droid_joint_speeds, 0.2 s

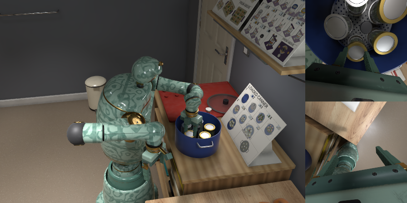R joints 66 137 -37 141 -86 101 -168, 228 -418 196, 0 0 -100, -48 -88 0, 110. L joints 94 -1 -70 102 143 -146 -146, 390 -58 123, 1 1 -100, 82 -57 0, 46. Torso joints 230. Base. Camera 319 -1267 1100, -9 83 -54, 99 10 -1

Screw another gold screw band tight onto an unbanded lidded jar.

[0.02, 0.02, 0.00, 0.01, 0.01, 0.01, 0.00, 0.00, 0.29, 0.01, 0.03, -0.05, 0.24, 0.06, -0.01, 0.58, 0.000, 0.000, 0.000, 0.00]
